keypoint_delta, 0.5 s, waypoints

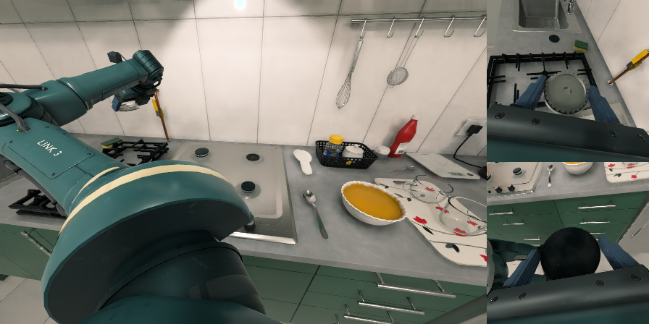R 368 292 -165, -9 61 78, 99 0 11, 100. L -414 145 598, -72 58 37, 46 1 89, 72. Base. Head 62 33. Camera 460, 0 55 84, 100 0 0

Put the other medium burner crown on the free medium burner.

R500500499510499502490499500 L500500500495500491504500508 B400576527
